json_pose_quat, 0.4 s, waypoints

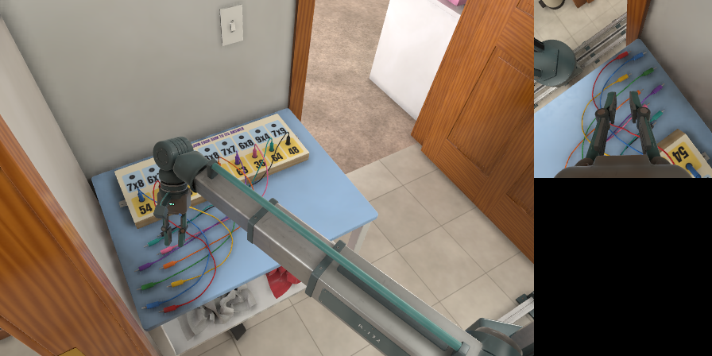R 692 -241 139, -5 50 -87, 99 11 0, 21. Base. Camera 378 222 1030, 11 -62 -78, -98 -20 2
{"arm": {"position": [0.692, -0.241, 0.139], "rotation": [0.192, -0.645, -0.719, -0.173], "gripper": 0.021}, "base": [0.000, 0.000, 0.000]}

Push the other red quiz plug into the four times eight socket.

{"arm": {"position": [0.667, -0.202, 0.113], "rotation": [0.205, -0.759, -0.545, -0.291]}}
